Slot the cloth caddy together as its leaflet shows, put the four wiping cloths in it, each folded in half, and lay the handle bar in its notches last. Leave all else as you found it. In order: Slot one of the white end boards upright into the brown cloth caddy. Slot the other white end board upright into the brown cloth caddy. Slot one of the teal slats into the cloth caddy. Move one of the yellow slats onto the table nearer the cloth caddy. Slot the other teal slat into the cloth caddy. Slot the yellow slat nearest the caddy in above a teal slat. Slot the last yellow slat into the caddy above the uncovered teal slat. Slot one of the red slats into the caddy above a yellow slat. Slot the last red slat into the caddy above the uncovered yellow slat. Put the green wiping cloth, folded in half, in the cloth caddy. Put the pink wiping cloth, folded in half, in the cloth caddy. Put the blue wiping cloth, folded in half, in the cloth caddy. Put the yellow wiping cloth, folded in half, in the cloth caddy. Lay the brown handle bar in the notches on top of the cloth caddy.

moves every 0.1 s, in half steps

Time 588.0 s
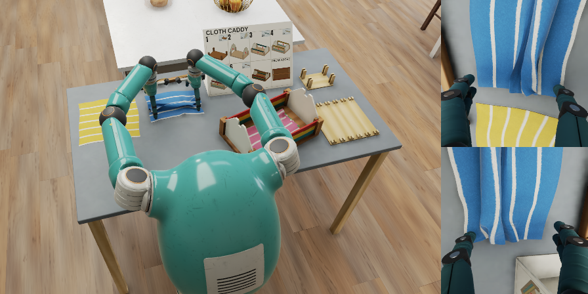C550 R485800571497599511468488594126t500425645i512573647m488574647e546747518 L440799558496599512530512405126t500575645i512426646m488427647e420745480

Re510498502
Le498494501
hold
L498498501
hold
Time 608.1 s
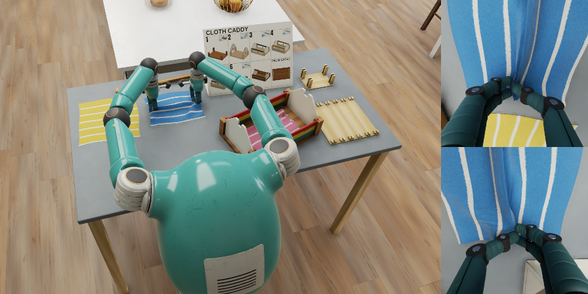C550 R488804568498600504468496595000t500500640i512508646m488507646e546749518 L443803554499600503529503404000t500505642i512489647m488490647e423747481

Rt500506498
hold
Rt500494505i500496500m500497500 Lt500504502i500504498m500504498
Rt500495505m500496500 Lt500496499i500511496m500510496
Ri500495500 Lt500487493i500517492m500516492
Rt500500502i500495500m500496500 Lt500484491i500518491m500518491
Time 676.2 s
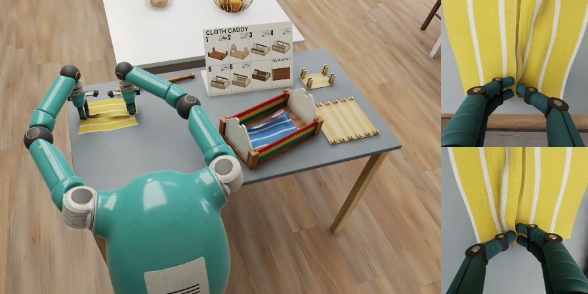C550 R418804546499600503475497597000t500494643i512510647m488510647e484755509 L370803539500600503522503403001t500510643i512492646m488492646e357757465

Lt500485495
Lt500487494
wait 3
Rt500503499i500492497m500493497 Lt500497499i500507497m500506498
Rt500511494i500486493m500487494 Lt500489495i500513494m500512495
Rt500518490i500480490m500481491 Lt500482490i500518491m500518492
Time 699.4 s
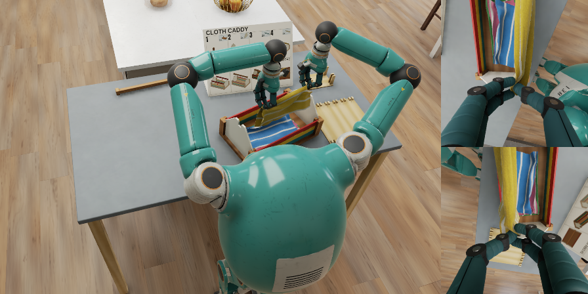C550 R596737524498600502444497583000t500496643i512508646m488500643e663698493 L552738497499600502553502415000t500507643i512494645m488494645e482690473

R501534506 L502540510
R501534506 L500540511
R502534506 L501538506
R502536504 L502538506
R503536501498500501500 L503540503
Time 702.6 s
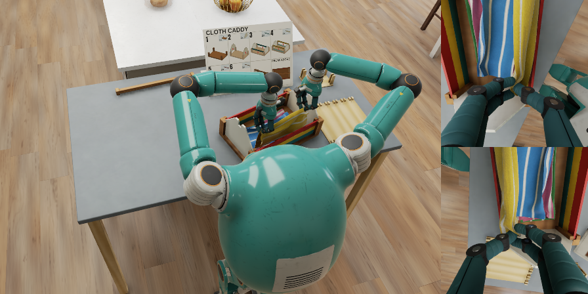C550 R599764523499600500446500584000t500496643i512508646m488500643e668707493 L555770497499600501553501415000t500507643i512494645m488494645e483706479

R500510500 L500506500
R501514502 L500510500
R499520503 L500516500
R496522506503500501500e497502503 L499520503
R495522509e497502503 L496520506
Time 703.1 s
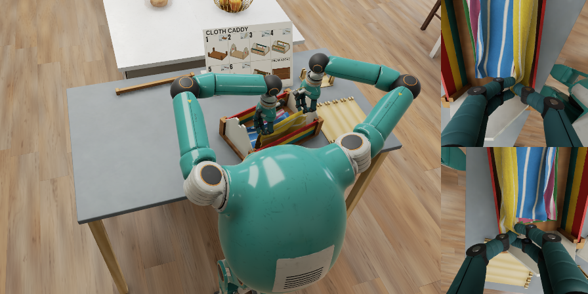C550 R598769524499600501446499584000t500496643i512508646m488500643e668708493 L555773497499600501553501415000t500507643i512494645m488494645e483708479

R494520511 L494518507501498502500
R492520512501498502500 L495516509
R492524512 L493522509500498500500
R493520514503498501500 L492518512500498500500
R493518514 L490516513503496501500
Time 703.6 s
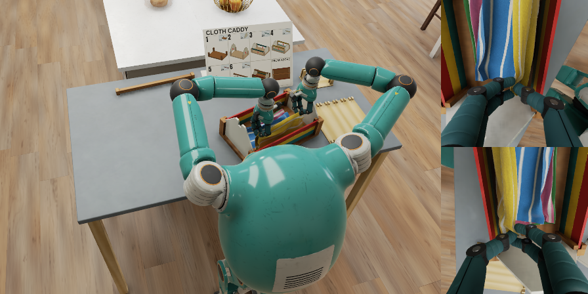C550 R596774527498600501445498583000t500496643i512508646m488500643e666711495 L554778499499600501554501416000t500507643i512494645m488494645e483711479

R491518515500498500500 L492514512
R489518516500498500500 L491514515
R488516518503498501500 L490512517
R489512520 L488510518501498502500
R489510520 L488508518
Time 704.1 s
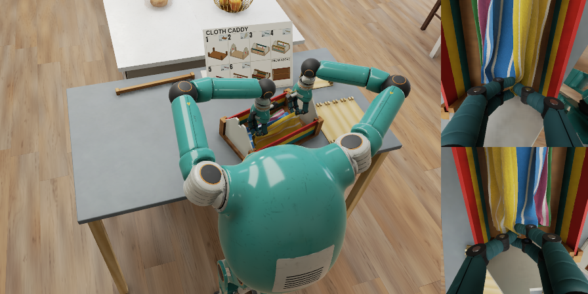C550 R593779532498600503443497582000t500496643i512508646m488500643e663714499 L551782504498600502555503417000t500507643i512494645m488494645e482713479

R489512520 L488508518
R486512519501498502500 L488508518502498499500
R487510521 L488508518503498501500
R487510521503498501500 L490508517
R489512520 L490508517
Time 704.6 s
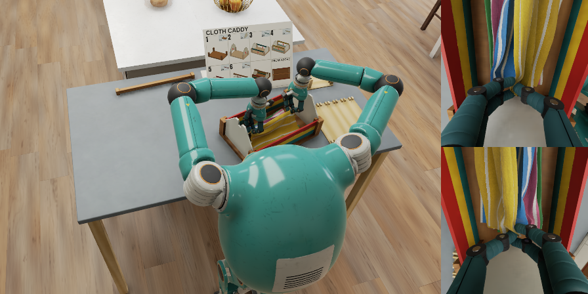C550 R590782538497600503442495582000t500496643i512508646m488500643e659716502 L548784509497600503556504418000t500507643i512494645m488494645e481715479

R488512518 L488508518503498501500
R486512519503498501500 L488508518
R487512521 L489508516
R488512518 L489508516500498500500e500498500
R490510517500498500500 L491508515
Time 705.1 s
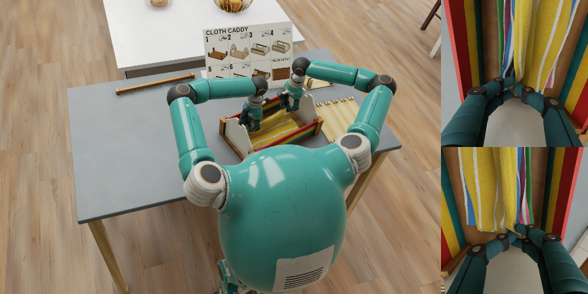C550 R586786543496600505441494581000t500496643i512508646m488500643e655719505 L544786513496600504558505418000t500507643i512494645m488494645e480715479

R493508514 L496504511
R497504508 L498502505501498502500
R497502503 L498500501
R498500501
hold
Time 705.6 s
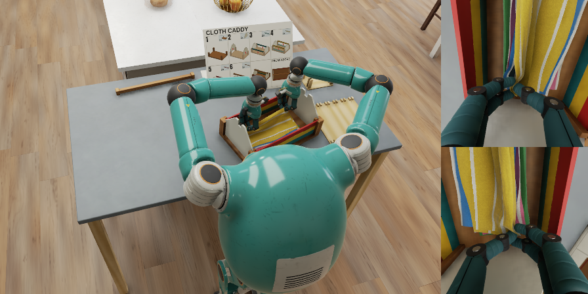C550 R585787545496600504441494580000t500496643i512508646m488500643e653720506 L544787515496600504558506419000t500507643i512494645m488494645e480715479

hold
Rt500513493i500485493m500494497 Lt500485492i500512494m500511495
Rt500501498i500497497m500506501 Lt500498497i500501498m500500498
Rt500486502i500510500m500519503 Lt500512501i500488501m500488501
Rt500481503i500515500 Lt500517502i500484501m500483502
Rt500481503i500516501m500518503 Lt500517503i500484502m500484503
Rt500490501i500509500 Lt500509501i500491501m500491501
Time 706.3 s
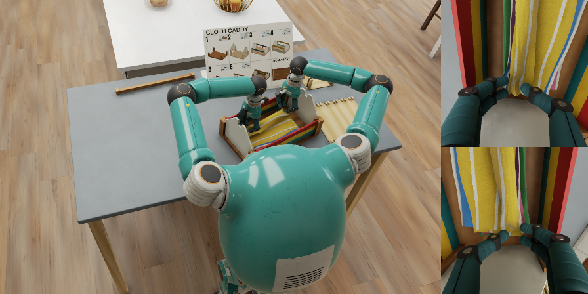C550 R585787545496600505441494580017t500482645i512517646m488515646e653720506 L544787515496600504558506419019t500519644i512482646m488482646e480715479

Rt500497500i500503500 Lm500497500
Li500499500
hold
Lt500499500
hold
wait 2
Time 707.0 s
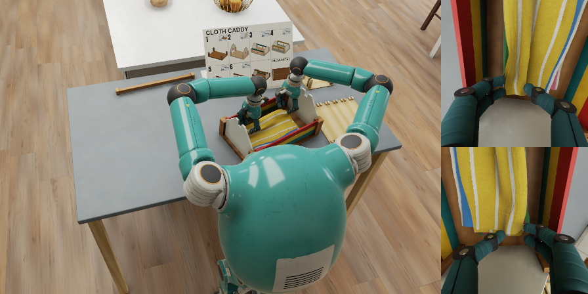C550 R585787545496600505441494580030t500476645i512523646m488523647e653720506 L544787515496600504558506419029t500524645i512477646m488477646e480715479

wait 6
L499500503500502500500
R499496503500502500500 L498500505
R499494503 L495498509501504497500
R497490503500504500500 L494494511501506497500
R495486504500506500500e496488502 L492492512500506500500
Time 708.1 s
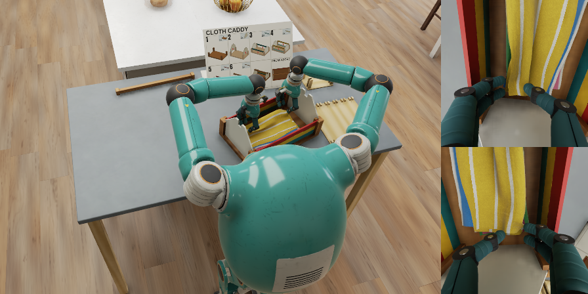C550 R585786545496600505442494581030t500476645i512523646m488523647e652720506 L543786517497600505556506417029t500524645i512477646m488477646e479716479

R496484506e494486502 L493488509500504500500
R498484505500502500500 L495484509
R498484505500502500500 L495482509500502500500
R497484503500502500500 L495484509
R497488503 L496486506499502498500
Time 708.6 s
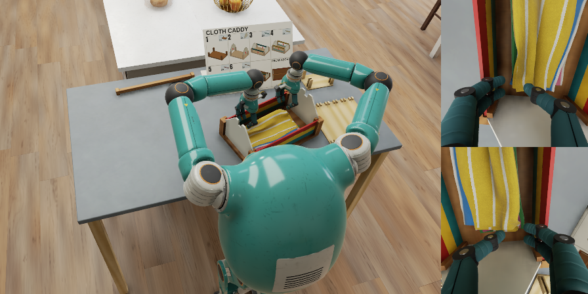C550 R584781547496600505445494583030t500476645i512523646m488523647e651717506 L541782519497600505554506416029t500524645i512477646m488477646e479714479

R499492503500502500500 L498488505
R498496501 L497494503
R500498500
hold
L500500500
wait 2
R500498500 L500498500
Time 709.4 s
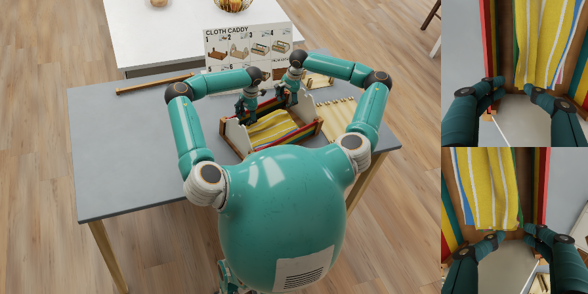C550 R583780547496600505445494583030t500476645i512523646m488523647e651717506 L541781520498600504553505416029t500524645i512477646m488477646e478714479

R500494500 L502494499
R502484499 L501482497
R503472497497500499500 L503470497498502501500
R502460495 L505460496
R502454495497500499500 L506454493498500501500
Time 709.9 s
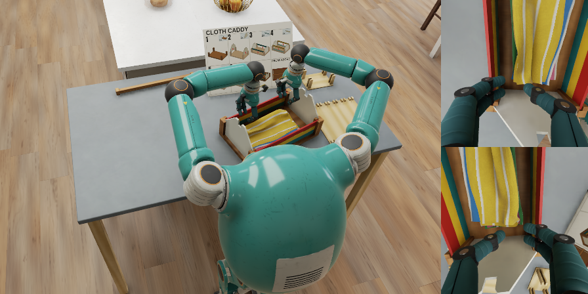C550 R584774546497600504445495584030t500476645i512523646m488523647e651714506 L541775519497600504553504415029t500524645i512477646m488477646e479710478

R503452492 L503450492
R503450492499500498500 L503450492
R500450491 L500450491e501468493
R498450490 L498450490e499466492
R498452490 L498450490
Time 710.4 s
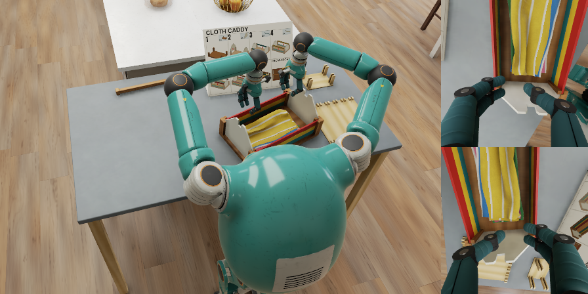C550 R584760544498600503445496584030t500476645i512523646m488523647e651709505 L542761517497600504553504415029t500524645i512477646m488477646e479702477

R498454490 L498452490
R499458492e496476495 L499456492
R498466494 L499466494
R498480496 L498480496
R499494498 L499492498497500499500
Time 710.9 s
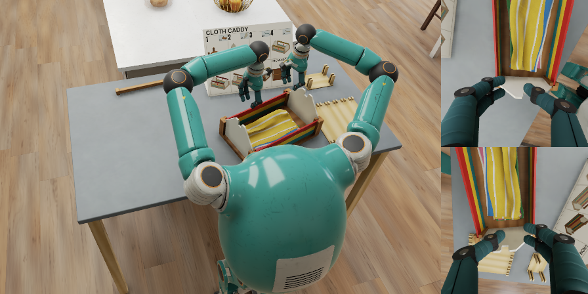C550 R584750542498600503445497584030t500476645i512523646m488523647e650704504 L541750514497600503553504415029t500524645i512477646m488477646e479697475

hold
hold
hold
L498500501t500508500i500493500m500493500
L493500503
L479502507500502500500m500494500
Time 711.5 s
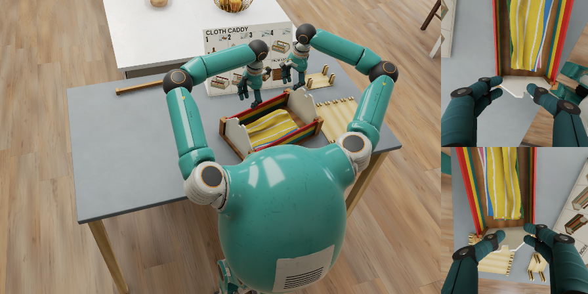C550 R584750542498600503445497584030t500476645i512523646m488523647e650704504 L540750515498600502553503415041t500530645i512471646m488471646e478697475

L465502511
L453500516500504500500
L443500520500506500500
L440500522
L439502520501504502500
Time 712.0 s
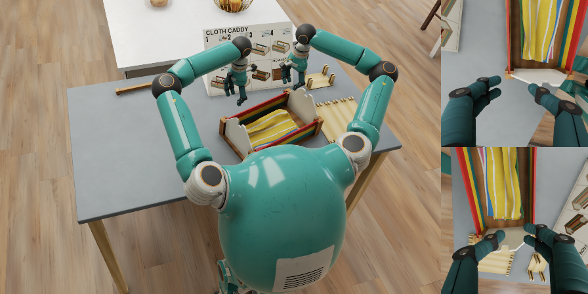C550 R584750542498600503445497584030t500476645i512523646m488523647e650704504 L526750520498600502550503413044t500532645i512470646m488470646e470699472

L439500520501506502500
L440500522500506500500
L440502522500504500500e472500486
L439502520500504500500
L440504522500504500500
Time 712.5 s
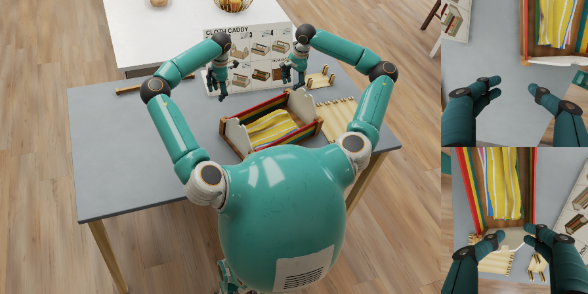C550 R584750542498600503445497584030t500476645i512523646m488523647e650704504 L511751525498600503545503411044t500532645i512470646m488470646e461700468

L442510523500504500500
L447520523500504500500
L452528525500506500500
L453534527
L455536526498504501500
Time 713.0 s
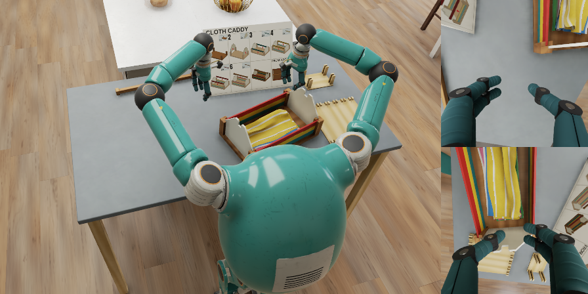C550 R584750542498600503445497584030t500476645i512523646m488523647e650704504 L496757531499600502542503409044t500532645i512470646m488470646e457705467

L455538526498504501500
L455538526500504500500
L455538526500504500500
L455538526500504500500
L455538526500504500500
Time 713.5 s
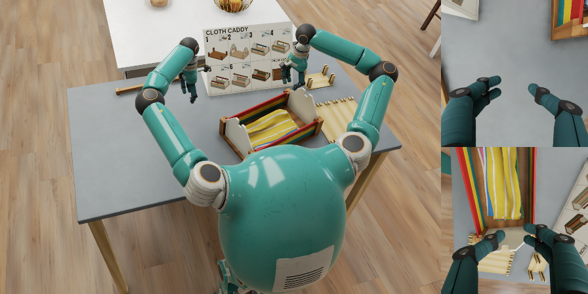C550 R584750542498600503445497584030t500476645i512523646m488523647e650704504 L482768539499600501538501407044t500532645i512470646m488470646e456712468

L456536525500504500500
L463530520500504500500
L470524515500504500500
L481514511
L492508506
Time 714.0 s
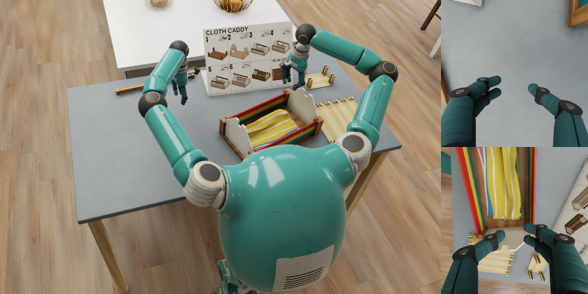C550 R584750542498600503445497584030t500476645i512523646m488523647e650704504 L474774543500600500535500406044t500532645i512470646m488470646e458717470

hold
hold
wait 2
L497498499 B500500499
L497498497 B500500498
L497500497500498500500 B500501497
